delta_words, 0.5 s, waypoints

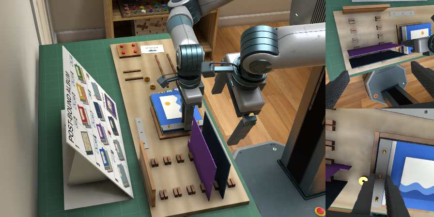R 103 869 915, 3 100 1, -22 0 97, 21. L 167 621 686, -8 93 35, -22 -36 91, 128. Base. Camera 924, 2 66 75, 100 -3 0

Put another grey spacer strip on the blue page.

R up 24 tipaway 0 close 21 L right 0 B500500500
